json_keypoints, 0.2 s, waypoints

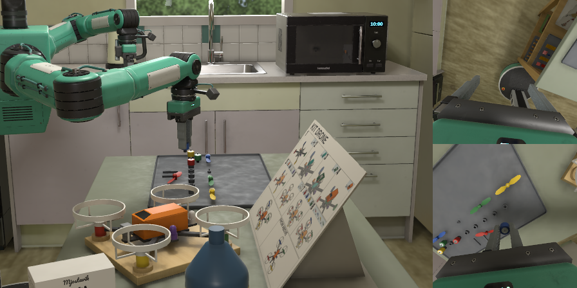R 485 -387 931, 0 0 -100, -59 -80 0, 21. L 417 277 1023, 0 0 -100, 0 -100 0, 110. Base. Camera 158 -2013 1341, 24 94 -24, 97 -25 -1
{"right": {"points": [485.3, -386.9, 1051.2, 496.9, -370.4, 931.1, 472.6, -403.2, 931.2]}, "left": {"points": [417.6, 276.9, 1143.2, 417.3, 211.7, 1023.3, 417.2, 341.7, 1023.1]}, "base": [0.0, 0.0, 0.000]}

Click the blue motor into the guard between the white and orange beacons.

{"right": {"points": [470.0, -437.2, 1052.3, 478.5, -425.9, 932.2, 460.3, -448.0, 932.3]}, "left": {"points": [417.5, 276.9, 1143.2, 417.2, 211.7, 1023.3, 417.1, 341.7, 1023.2]}, "base": [-0.1, 0.1, 0.000]}
